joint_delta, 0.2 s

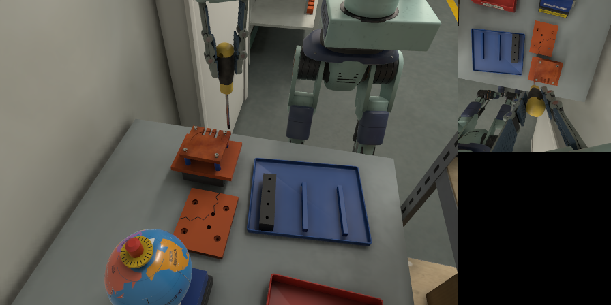R joints 80 34 56 93 -30 68 -39, 416 -328 282, 1 -1 -100, 36 -93 1, 32. Torso joints 397. Base. Camera 902 -241 589, -65 -12 -75, -15 99 -3

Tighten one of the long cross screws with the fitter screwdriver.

R517516526495474511352491 B500500500
